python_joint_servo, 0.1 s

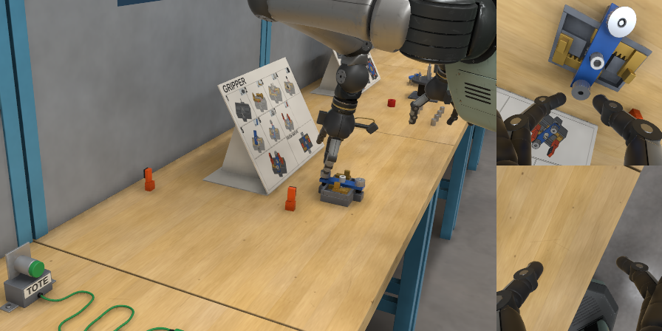R joints 108 41 -123 124 -72 -22 -73, 502 -248 144, 35 -18 -92, -44 -90 0, 89, tips 0 -54 146, 23 103 129, 0 53 147, -23 102 129. L joints 95 25 -115 113 -72 -14 143, 472 126 81, 16 9 -98, -83 56 -8, 31, tips 0 25 145, 23 -103 129, 0 -23 146, -23 -103 129. Torso joints 830. Base. Camera -632 969 619, 81 -45 -37, -47 -88 4
right.servo_j([1.886, 0.711, -2.146, 2.170, -1.257, -0.388, -1.269])
right.gripper.move(0.089)
right.move_thumb(0.000, -0.054, 0.146)
right.move_index(0.023, 0.103, 0.129)
right.move_middle(0.000, 0.053, 0.147)
right.move_ring(-0.023, 0.102, 0.129)
left.servo_j([1.660, 0.432, -2.007, 1.968, -1.254, -0.243, 2.503])
left.gripper.move(0.031)
left.move_thumb(0.000, 0.025, 0.145)
left.move_index(0.023, -0.103, 0.129)
left.move_middle(0.000, -0.023, 0.146)
left.move_ring(-0.023, -0.103, 0.129)
torso.move(0.830)
base.move(0.000, 0.000, 0.000)

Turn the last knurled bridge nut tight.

right.move_thumb(0.000, -0.054, 0.145)
right.move_index(0.023, 0.102, 0.129)
right.move_ring(-0.023, 0.103, 0.129)
left.servo_j([1.619, 0.494, -1.940, 1.894, -1.250, -0.119, 2.669])
left.move_ring(-0.023, -0.102, 0.129)
